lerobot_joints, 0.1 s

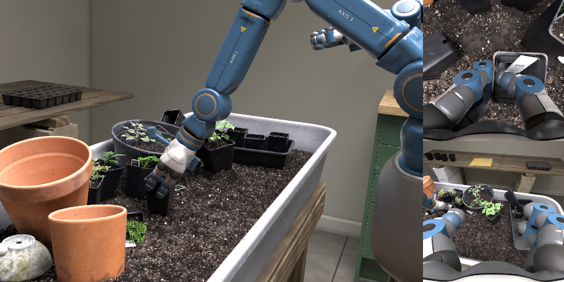R joints 11 31 51 126 10 -20 43, 449 146 405, 55 77 -31, 81 -59 -4, 78, tips 0 -51 116, 15 49 117, -15 49 117. L joints 30 38 -31 109 -8 -8 108, 342 606 78, 25 43 -87, 86 -51 -1, 0, tips 0 13 116, 15 -7 119, -15 -8 119. Torso joints 222. Camera -673 929 455, 89 -39 -25, -39 -92 6
{"right_j1.pos": 11.4, "right_j2.pos": 30.6, "right_j3.pos": 51.5, "right_j4.pos": 125.9, "right_j5.pos": 9.5, "right_j6.pos": -20.5, "right_j7.pos": 43.2, "right_grip.pos": 68, "right_thumb_x.pos": 0.0, "right_thumb_y.pos": -51.0, "right_thumb_z.pos": 116.0, "right_index_x.pos": 15.2, "right_index_y.pos": 49.4, "right_index_z.pos": 117.4, "right_middle_x.pos": -15.5, "right_middle_y.pos": 48.8, "right_middle_z.pos": 117.0, "left_j1.pos": 29.7, "left_j2.pos": 38.0, "left_j3.pos": -30.8, "left_j4.pos": 108.6, "left_j5.pos": -8.2, "left_j6.pos": -8.4, "left_j7.pos": 107.8, "left_grip.pos": 0, "left_thumb_x.pos": 0.0, "left_thumb_y.pos": 13.1, "left_thumb_z.pos": 116.0, "left_index_x.pos": 15.2, "left_index_y.pos": -6.9, "left_index_z.pos": 119.1, "left_middle_x.pos": -15.0, "left_middle_y.pos": -7.6, "left_middle_z.pos": 119.4, "t1.pos": 221.9}

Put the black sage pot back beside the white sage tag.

{"right_j1.pos": 11.3, "right_j2.pos": 30.6, "right_j3.pos": 51.5, "right_j4.pos": 125.9, "right_j5.pos": 9.6, "right_j6.pos": -20.5, "right_j7.pos": 43.1, "right_grip.pos": 68, "right_thumb_x.pos": 0.0, "right_thumb_y.pos": -51.3, "right_thumb_z.pos": 116.0, "right_index_x.pos": 15.2, "right_index_y.pos": 50.0, "right_index_z.pos": 117.3, "right_middle_x.pos": -15.5, "right_middle_y.pos": 49.1, "right_middle_z.pos": 117.0, "left_j1.pos": 26.1, "left_j2.pos": 37.3, "left_j3.pos": -34.5, "left_j4.pos": 109.5, "left_j5.pos": -6.2, "left_j6.pos": -7.9, "left_j7.pos": 107.7, "left_grip.pos": 0, "left_thumb_x.pos": 0.0, "left_thumb_y.pos": 8.2, "left_thumb_z.pos": 113.2, "left_index_x.pos": 15.2, "left_index_y.pos": -5.4, "left_index_z.pos": 118.0, "left_middle_x.pos": -15.0, "left_middle_y.pos": -6.6, "left_middle_z.pos": 118.8, "t1.pos": 222.0}
